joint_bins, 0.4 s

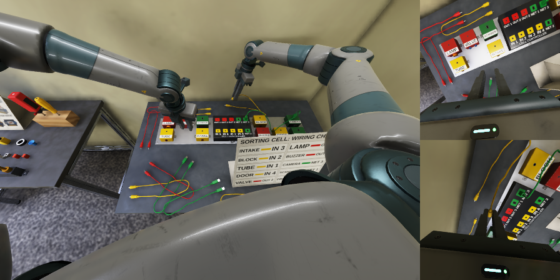R joints 80 49 -93 74 -84 72 119, 694 -380 945, 2 19 -98, -100 10 -1, 13. L joints 106 9 -118 114 -98 56 73, 517 -49 1009, 16 -11 -98, -54 -84 1, 28. Torso joints 813. Base. Head -19 58. Camera 122 -25 1523, 49 -17 -85, -33 -95 0

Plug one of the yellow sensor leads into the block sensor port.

146 133 109 165 88 154 155 0 128 128 128 128 128 128 128 56 128 128 128 128 128 128
